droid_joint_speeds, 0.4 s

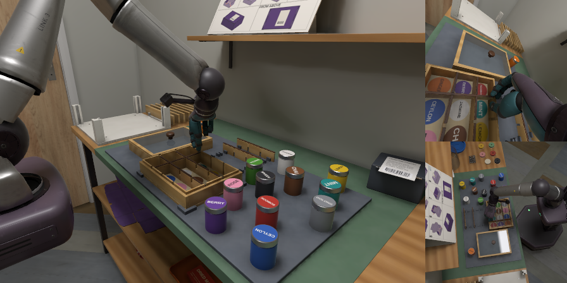R joints -21 37 -37 104 -106 -60 59, 530 57 86, 2 1 -100, 45 90 2, 11, tips 15 34 124, 23 60 125, 7 60 125, -10 40 66, -21 39 60. Torso joints 604. Base. Camera 93 -549 394, 59 72 -37, 77 -64 -1

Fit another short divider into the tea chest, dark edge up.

[-0.19, 0.07, -0.12, -0.05, 0.29, 0.60, 0.81, 0.88, 0.000, 0.000, 0.000, 0.002, 0.000, 0.000, 0.000, 0.000, 0.000, 0.000, 0.000, 0.000, 0.000, 0.000, 0.000, 0.000, 0.000, 0.000, 0.000]
